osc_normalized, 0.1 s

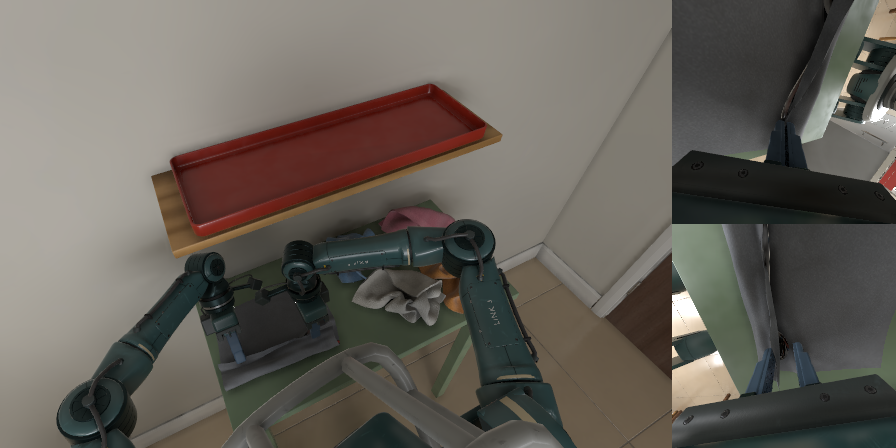R 446 -79 40, -14 0 -99, 99 1 -14, 27. L 461 85 24, -57 0 -82, -82 0 57, 2. Base. Camera 53 44 836, 60 -29 -75, -44 -90 -1

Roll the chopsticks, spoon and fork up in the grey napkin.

[-0.008, 0.002, 0.000, 0.000, 0.000, 0.000, 0.55, 0.000, 0.000, 0.000, 0.000, 0.000, 0.000, 0.93, 0.000, 0.000, 0.000]
